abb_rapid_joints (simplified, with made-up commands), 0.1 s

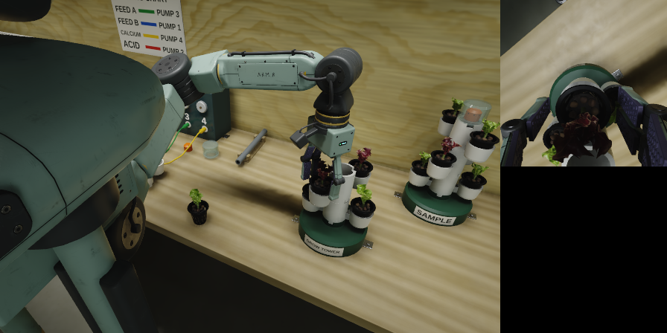R joints -11 109 74 108 -114 -98 -56, 526 -321 188, 0 0 -100, 71 70 -1, 74. Torso joints 600. Base. Camera -35 -355 606, 77 28 -57, 33 -94 -1
MoveAbsJ [-11.4,109.2,73.8,107.9,-113.7,-98.4,-55.6], v10, fine, tool0;
g_MoveTo 74.4;
Set_torso [599.8];
Set_base [0.0,0.0,0.0];

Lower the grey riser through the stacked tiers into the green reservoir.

MoveAbsJ [-11.4,110.9,72.9,106.5,-115.4,-99.1,-55.0], v80, fine, tool0;
Set_base [-0.1,-0.1,0.0];
